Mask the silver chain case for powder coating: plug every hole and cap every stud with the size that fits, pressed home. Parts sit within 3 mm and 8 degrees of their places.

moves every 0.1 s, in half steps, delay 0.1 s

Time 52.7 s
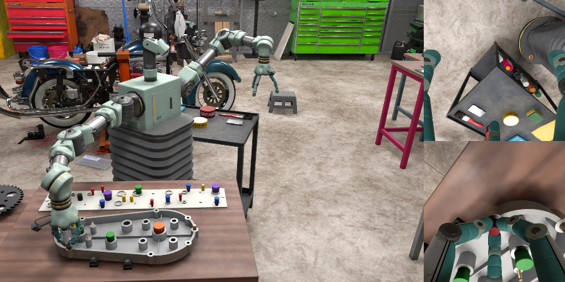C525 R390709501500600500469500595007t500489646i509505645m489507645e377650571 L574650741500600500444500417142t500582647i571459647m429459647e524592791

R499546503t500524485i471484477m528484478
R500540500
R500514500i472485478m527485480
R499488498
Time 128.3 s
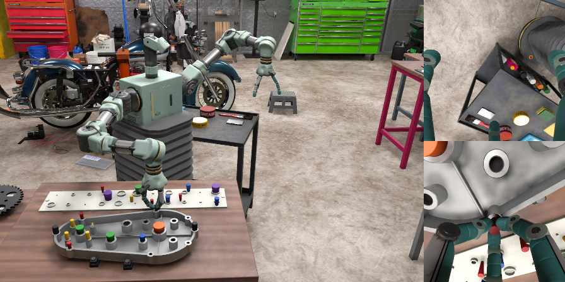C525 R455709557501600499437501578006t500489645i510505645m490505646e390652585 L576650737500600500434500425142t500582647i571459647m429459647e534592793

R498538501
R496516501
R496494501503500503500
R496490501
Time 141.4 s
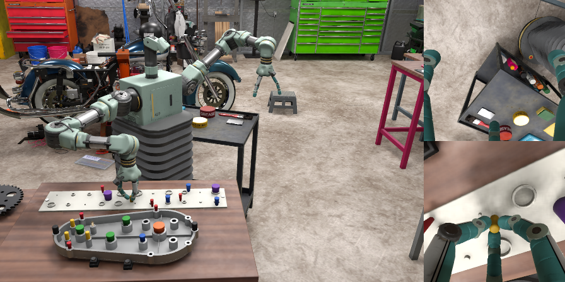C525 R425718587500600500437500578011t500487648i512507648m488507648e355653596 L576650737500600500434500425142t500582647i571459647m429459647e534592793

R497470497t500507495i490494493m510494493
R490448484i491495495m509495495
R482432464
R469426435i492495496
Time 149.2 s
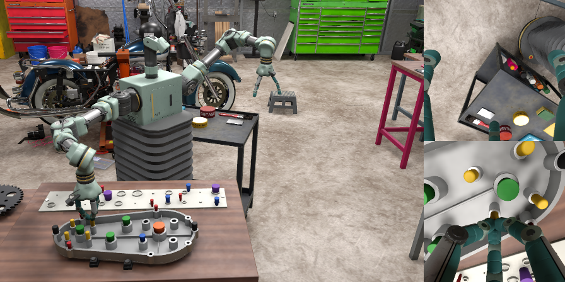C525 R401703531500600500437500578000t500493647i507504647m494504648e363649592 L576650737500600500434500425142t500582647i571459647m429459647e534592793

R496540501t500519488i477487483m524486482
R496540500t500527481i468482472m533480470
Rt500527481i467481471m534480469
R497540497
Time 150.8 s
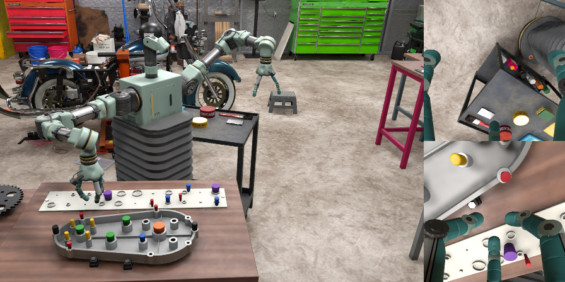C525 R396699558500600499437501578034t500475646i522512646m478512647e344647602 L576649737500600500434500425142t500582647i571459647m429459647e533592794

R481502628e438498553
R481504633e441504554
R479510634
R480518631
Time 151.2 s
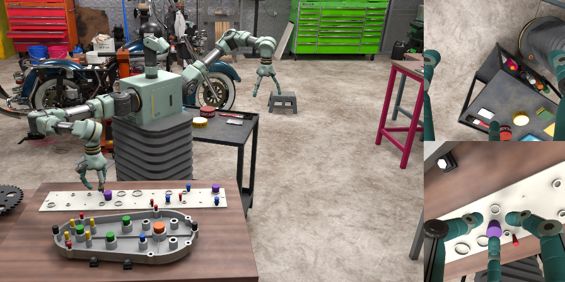C525 R393700580500600499437501578035t500475646i522512646m478513647e333646612 L576650736500600500434500425142t500582647i571459647m429459647e534592793

R482530618
R485540599
R491544567
R494544541
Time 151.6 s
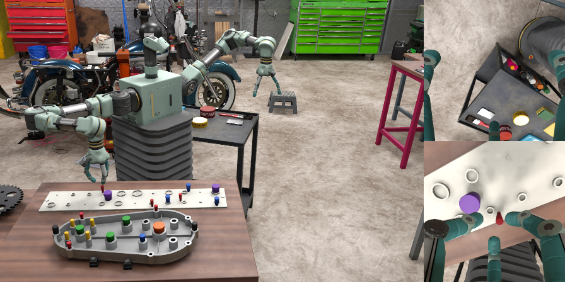C525 R391705599500600499437501578035t500475646i522512646m478513647e325647622 L576650737500600500434500425142t500582647i571459647m429459647e534592793

R496530518
hold
hold
hold
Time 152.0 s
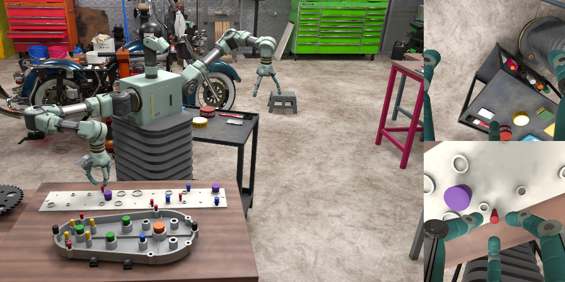C525 R390711603500600500437500578035t500475646i522512646m478513647e323647624 L576650737500600500434500425142t500582647i571459647m429459647e534592793

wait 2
R498498501
R497498499
hold
R498498501
hold
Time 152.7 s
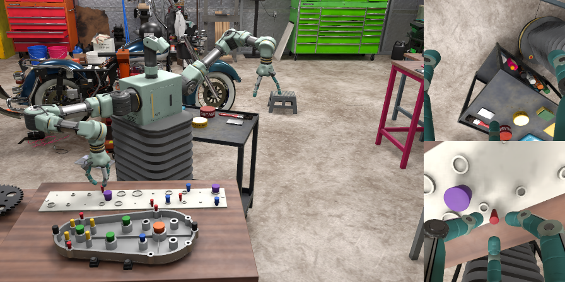C525 R390711603500600500437500578035t500475646i522512646m478513647e323647624 L576650737500600500434500425142t500582647i571459647m429459647e534592793

hold
R499512503t500505500i496498500m505497499
R499524503
R499530503i496498500m505497500e504508492
R499524503t500505500i496498500m504498500e502508493
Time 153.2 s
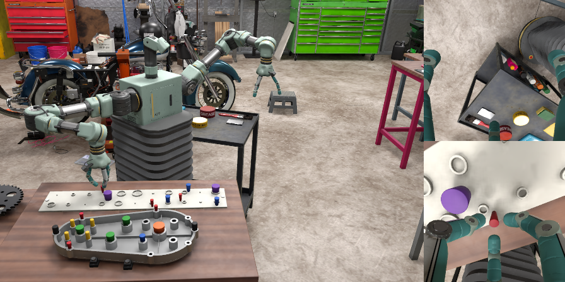C525 R390713603500600500437500578027t500479646i519511647m482510646e323647624 L576650737500600500434500425142t500582647i571459647m429459647e534592793

Ri496498500m504498500e502506495
R498504501t500505500i496498500m505497500
Rt500505500i496498500m505498500
Rt500505500i496498500m505498500
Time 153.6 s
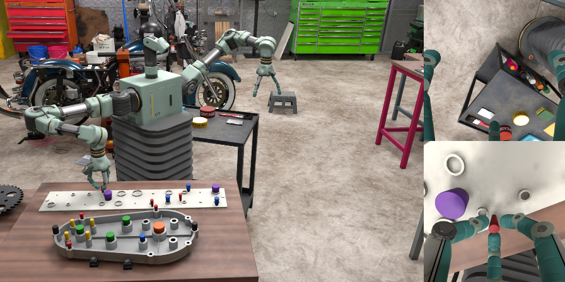C525 R390716603500600500437500578017t500484646i515508647m486508647e323648624 L576649737500600500434500425142t500582647i571459647m429459647e534592793

Rt500505500i496498500m505497500
R499496503t500505500i496498500m501499500
R501484502t500501499i498499499m502498498
R504470499t500504497i494496496m507495495
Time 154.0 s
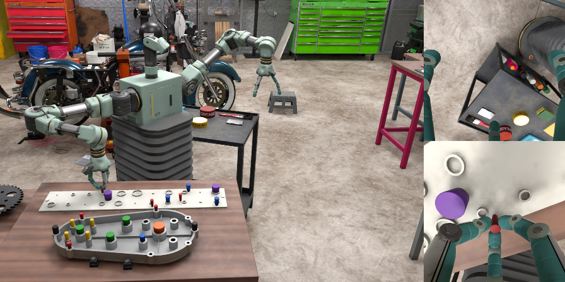C525 R390716603500600500437500578011t500488647i512507647m488507648e323648624 L576650737500600500434500425142t500582647i571459647m429459647e534592793

R521452488t500505497i493495496m509494495
R544440475t500505498i495497497m507496497
R574442458
R597450445m505497498
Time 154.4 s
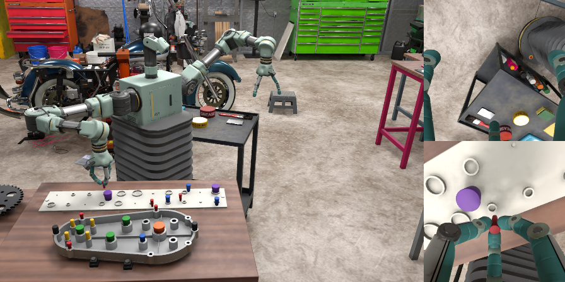C525 R395708600500600500437500578009t500488647i512506646m490506646e326647621 L576649737500600500434500425142t500582647i571459647m429459647e534592793

R611464438m505497497
R617476436
R616486434
R614492434e620498426 Le503500497
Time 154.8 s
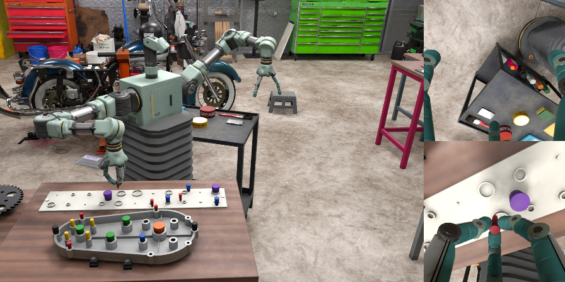C525 R414702589500600500437500578009t500488647i512507646m490506646e342647604 L577650736500600500434500425142t500582647i571459647m429459647e534592793

R614496434
R616496434
R616496434t500505497i494496497m507496497
R617498436t500506497i493496496m508496496
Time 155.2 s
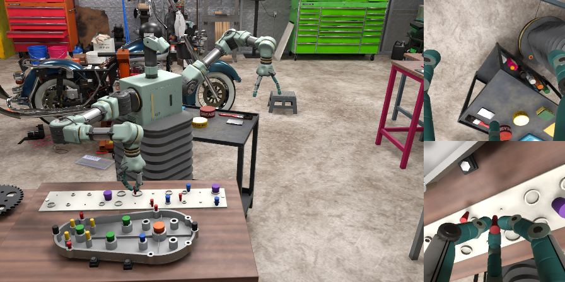C525 R434702576500600501437500578009t500488647i512507646m490506646e362647592 L576650737500600500434500425142t500582647i571459647m429459647e534592793

R616498434i492495496
R616498434
R616496434m507495496
R616496434
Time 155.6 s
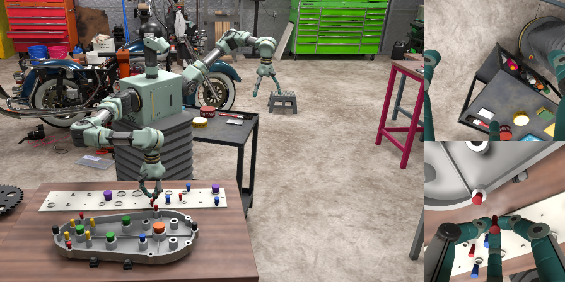C525 R455702564500600501437499578009t500488646i512506646m490506646e384647586 L577650737500600500434500425142t500582647i571459647m429459647e534592793

R616496434
R614496434
R606496440
R591498447
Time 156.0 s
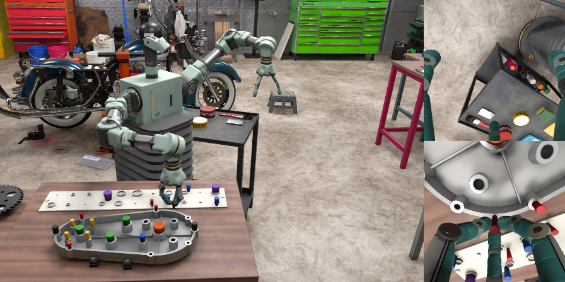C525 R475702552500600501437499578009t500488646i512506646m490506646e409645585 L577650737500600500434500425142t500582647i571459647m429459647e533592794

R563502464
R537508478
hold
Rt500504498i495497498m505497498
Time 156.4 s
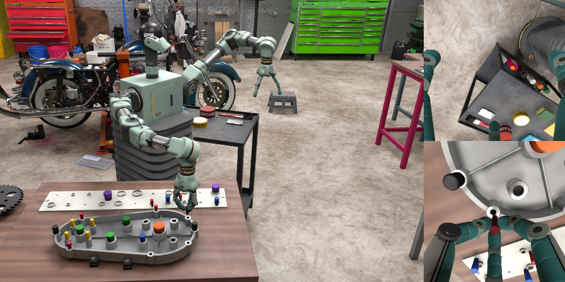C525 R486703546500600501437499578009t500488646i512506646m490506646e430645590 L577650737500600500434500425142t500582647i571459647m429459647e533592794

hold
R496498501
Ri495497497
hold
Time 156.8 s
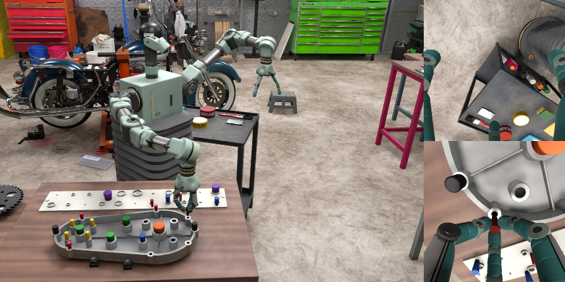C525 R486703546500600500437500578009t500488646i512507647m490506647e431645591 L576650737500600500434500425142t500582647i571459647m429459647e533592794

hold
R498502505
R496504508
R496508508
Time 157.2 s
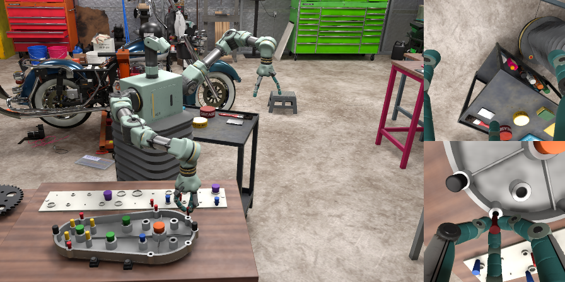C525 R487703546500600500437500578009t500488646i512507646m490506647e431645591 L577650737500600500434500425142t500582647i571459647m429459647e533592794

R495508504
R497514503
R496516501
R497512503
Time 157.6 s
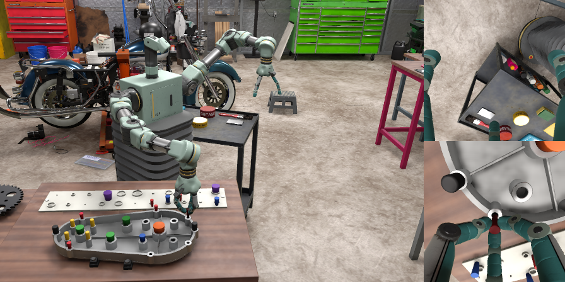C525 R487706546500600500437500578009t500488646i512507646m490506647e431646590 L577650737500600500434500425142t500582647i571459647m429459647e533592794

hold
R497500503
hold
hold
hold
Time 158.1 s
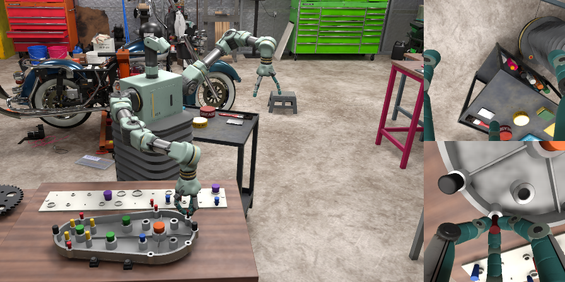C525 R487707546500600500437500578009t500488646i512507646m490506647e431647590 L577650737500600500434500425142t500582647i571459647m429459647e533592794

hold
R495498504
hold
R493498505
hold
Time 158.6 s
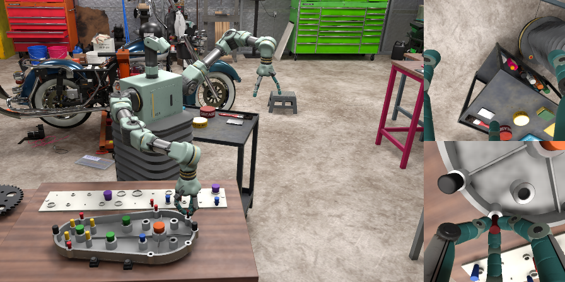C525 R487707546500600500437500578009t500488646i512507646m490506647e431647590 L577650737500600500434500425142t500582647i571459647m429459647e533592794

hold
hold
R496508501t500506497i493495497m508496496
R496518501t500512494i486491492m515492491
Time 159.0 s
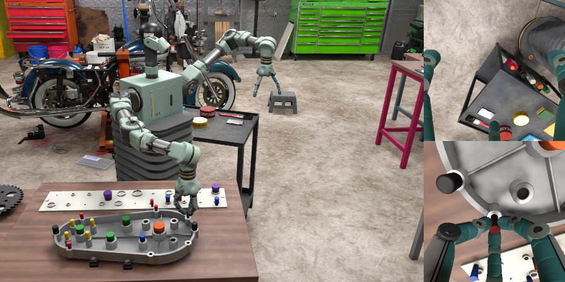C525 R486707546500600500437500578009t500488646i512507646m490506647e430647590 L577650737500600500434500425142t500582647i571459647m429459647e533592794

R496524501t500518489i479487485m522488484
R496522501t500520488i477487483m523487482
R496534501t500521487i474486481m524485481
R496544501t500523486i472484479m526484479
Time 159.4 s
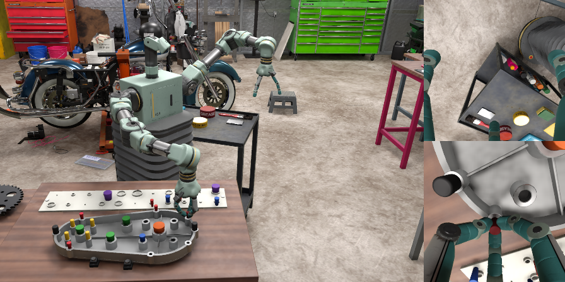C525 R487709546500600500437501578006t500489645i511505645m492506645e430649590 L576650737500600500434500425142t500582647i571459647m429459647e533592794

R496546501t500524485i470484477m528483476
R496540501t500523485
R496516501m527483477
R496492501
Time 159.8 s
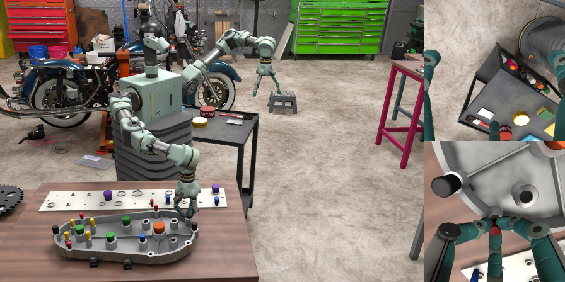C525 R487710546501600499437502578005t500490645i511505645m493506644e432650591 L576650738500600500434500425142t500582647i571459647m429459647e534592793

R496488501
hold
R495490504
hold
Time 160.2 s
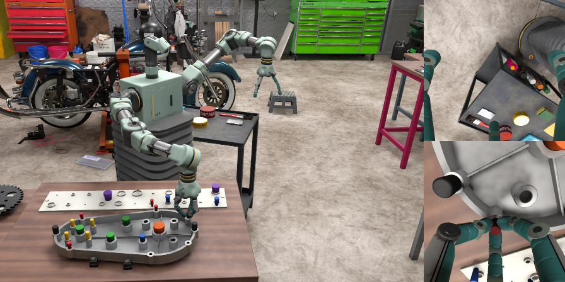C525 R487710546500600500437499578006t500490645i511506645m492506645e431649591 L577650736500600500434500425142t500582647i571459647m429459647e534592793

hold
R497494503t500518490i476487483m522486483
R497498503t500506497i491495495m508495495
Rt500499500i501500500m499500500
R495492504t500498500i502501500m498501500
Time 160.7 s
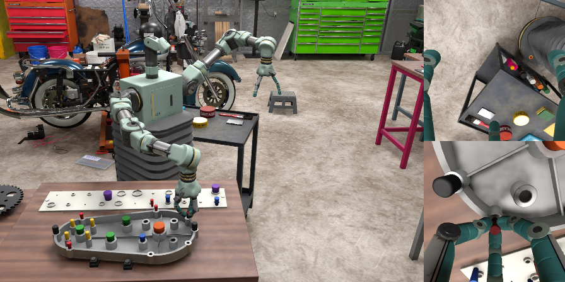C525 R487709546500600500437500578007t500489645i512506646m492506645e431649590 L577650737500600500434500425142t500582647i571459647m429459647e533592794

R496476506t500497500i502502500m498501500
R495460510t500497499i503502499m497502499
R495456538t500487499i510506500m488507500
R491466569t500486501i511507501m487507501
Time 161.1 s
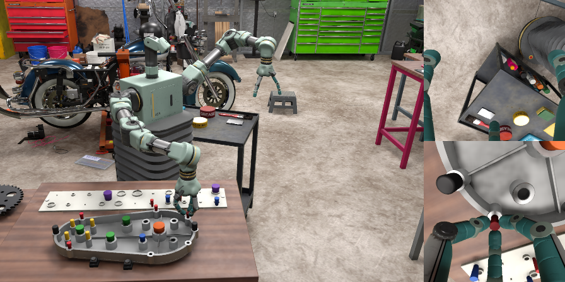C525 R487706546500600500437500578014t500485646i515508646m489507645e430647590 L577650737500600500434500425142t500582647i571459647m429459647e533592794

R488480600t500490501i508505501
R487490616m494502501
R488496624i501501500
R491500627
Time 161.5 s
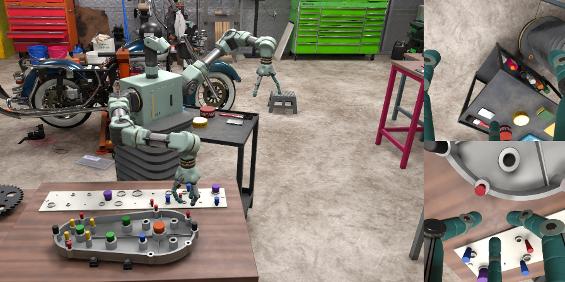C525 R485702561500600499437501578039t500472646i524513646m477514646e419645587 L576650737500600500434500425142t500582647i571459647m429459647e533592794

R491500627
R489500626
R489502626
R488510624
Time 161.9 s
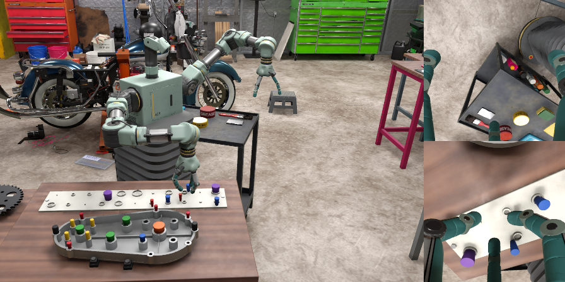C525 R484702582500600499437501578040t500472646i524514646m476514646e414647586 L577650737500600500434500425142t500582647i571459647m429459647e533592794

R489520615
R491526602
R494534575
R496538548
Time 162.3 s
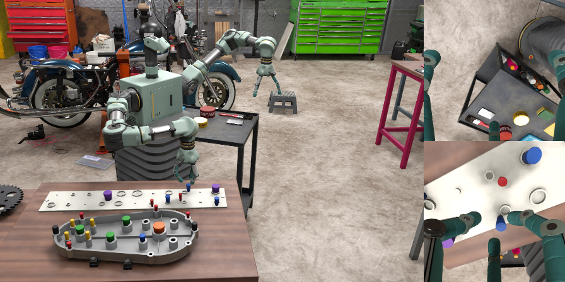C525 R483705602500600499437501578040t500472646i524514646m476514646e414650586 L577650737500600500434500425142t500582647i571459647m429459647e533592794

R496530523
hold
hold
hold
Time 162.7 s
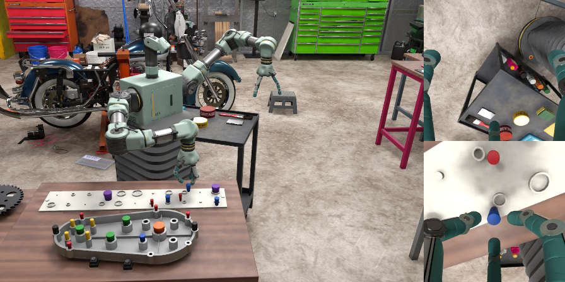C525 R483711609500600500437500578040t500472646i524514646m476514646e416654586 L577650737500600500434500425142t500582647i571459647m429459647e533592794

hold
hold
hold
R499498498
hold
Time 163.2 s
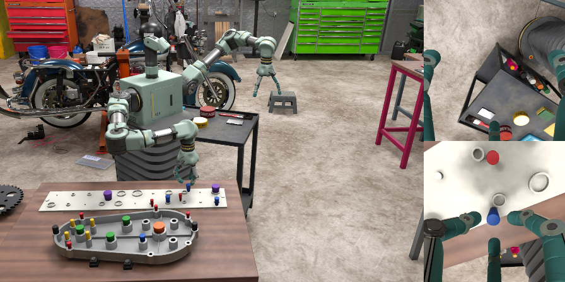C525 R483711609500600500437500578040t500472646i524514646m476514646e416654586 L577650737500600500434500425142t500582647i571459647m429459647e533592794

R499498498
hold
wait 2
R496510500t500504500i496498500m504498500
R496522500
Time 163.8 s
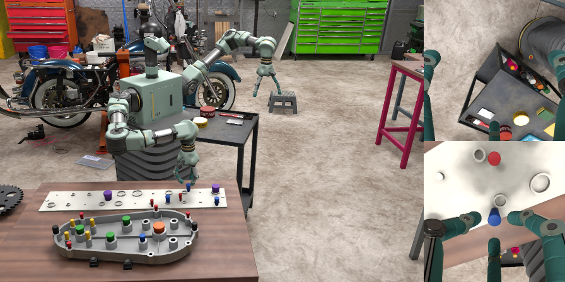C525 R483711608500600500437500578040t500472646i524514646m476514646e416654586 L577650737500600500434500425142t500582647i571459647m429459647e533592794

R496530500t500504500i496498500m504498500
R496524500t500504500i496498500m504498500
R496514501t500504500i496498500m504498500
Rt500504500i496498500m504498500
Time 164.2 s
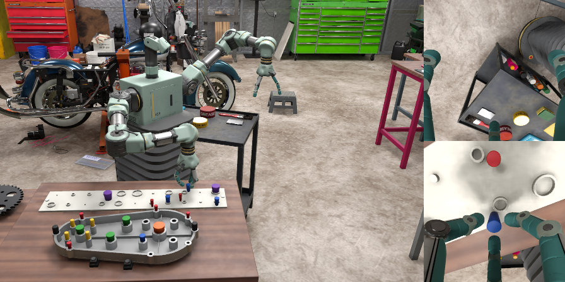C525 R483715608500600500437500578030t500477646i520512646m480512646e416657587 L577650737500600500434500425142t500582647i571459647m429459647e533592794

Rt500504500i496498500m504498500
R498498501t500504500i496498500m504497500
Rt500504500i496497500m504497500
R497496499t500504500i496497500m504497500
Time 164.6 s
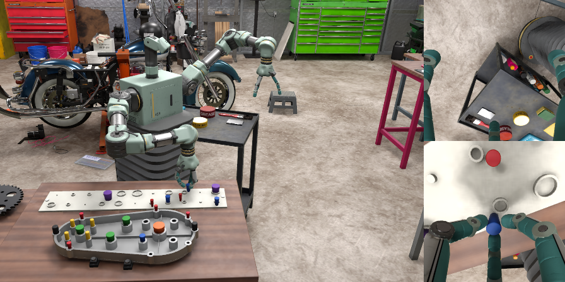C525 R483716608500600500437500578020t500482646i516509647m485509647e415657587 L577650737500600500434500425142t500582647i571459647m429459647e533592794

R497486499t500499500i498499500m501500500
R496472495t500503499i496498498m505497498
R494454479t500506497i492495495m509495495
R490442457t500507497
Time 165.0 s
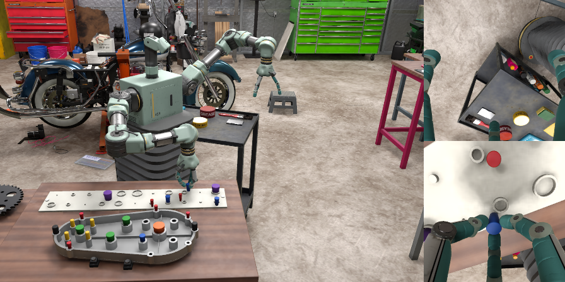C525 R483714608500600500437500578017t500483647i514508647m486508647e415656587 L577650737500600500434500425142t500582647i571459647m429459647e533592794

R488442428
R484450404
R482462387
R481474379
